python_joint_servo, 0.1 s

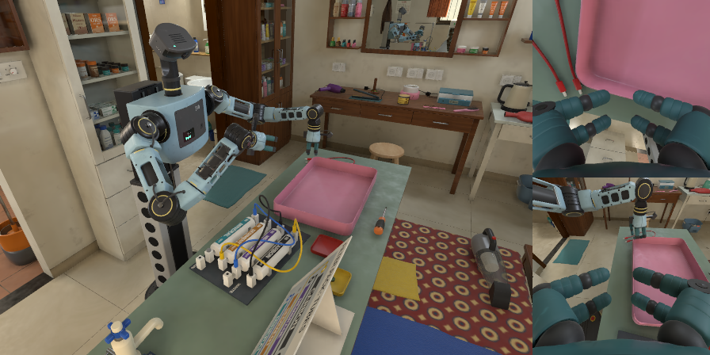R joints 41 33 -36 123 87 -67 68, 405 37 305, 6 89 -45, 100 -7 0, 24, tips 19 -20 109, 19 20 109, -19 20 109, -19 -20 109. L joints 43 50 -30 77 57 -101 106, 519 421 101, 0 0 -100, 14 -99 0, 24, tips 19 20 109, 19 -20 109, -19 -20 109, -19 20 109. Torso joints 710. Base. Camera 786 -983 764, -30 82 -49, 94 34 -1
right.servo_j([0.721, 0.579, -0.620, 2.147, 1.522, -1.168, 1.190])
right.gripper.move(0.024)
right.move_thumb(0.019, -0.020, 0.109)
right.move_index(0.019, 0.020, 0.109)
right.move_middle(-0.019, 0.020, 0.109)
right.move_ring(-0.019, -0.020, 0.109)
left.servo_j([0.747, 0.874, -0.516, 1.351, 0.996, -1.771, 1.858])
left.gripper.move(0.024)
left.move_thumb(0.019, 0.020, 0.109)
left.move_index(0.019, -0.020, 0.109)
left.move_middle(-0.019, -0.020, 0.109)
left.move_ring(-0.019, 0.020, 0.109)
torso.move(0.710)
base.move(0.000, 0.000, 0.000)

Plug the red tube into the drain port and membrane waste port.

right.servo_j([0.716, 0.584, -0.615, 2.147, 1.527, -1.168, 1.185])
right.gripper.move(0.025)
right.move_index(0.019, 0.021, 0.109)
right.move_middle(-0.019, 0.020, 0.110)
right.move_ring(-0.019, -0.021, 0.110)
left.servo_j([0.753, 0.869, -0.519, 1.348, 0.994, -1.775, 1.859])
left.move_thumb(0.019, 0.021, 0.109)
left.move_middle(-0.019, -0.021, 0.109)
base.move(-0.011, 0.044, 0.044)
